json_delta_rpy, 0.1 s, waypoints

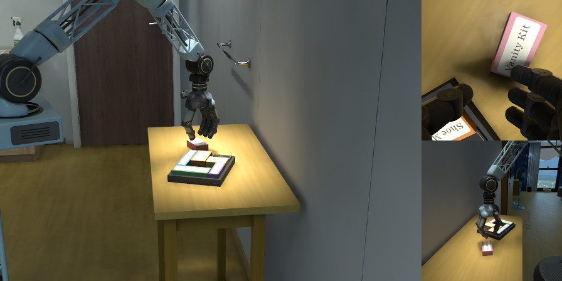R 761 184 87, -1 1 -100, 96 29 -1, 44, tips 0 -36 176, 30 31 178, 0 31 178, -30 30 178. Camera -148 -1823 780, 41 86 -31, 90 -43 0

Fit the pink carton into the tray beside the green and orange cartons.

{"arm": {"position": {"x": 10.5, "y": 29.0, "z": -0.5}, "rotation": {"roll": -0.2, "pitch": -0.5, "yaw": -4.5}, "grip": 0.27, "thumb": {"thumb_x": 0.0, "thumb_y": 2.0, "thumb_z": 0.0}, "index": {"index_x": 0.0, "index_y": -1.0, "index_z": 0.0}, "middle": {"middle_x": 0.0, "middle_y": 0.0, "middle_z": 1.0}, "ring": {"ring_x": 0.0, "ring_y": 0.4, "ring_z": 1.0}}}
